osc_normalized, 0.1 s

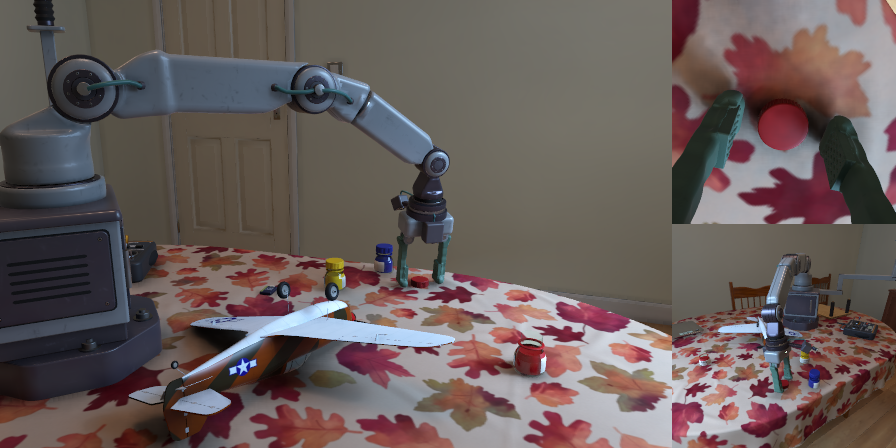R 573 20 779, 4 16 -99, 98 -22 1, 52. Camera 42 -768 1115, 40 88 -25, 91 -42 0

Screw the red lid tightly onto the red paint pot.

[0.000, 0.000, 0.000, 0.013, -0.006, 0.000, 0.75]
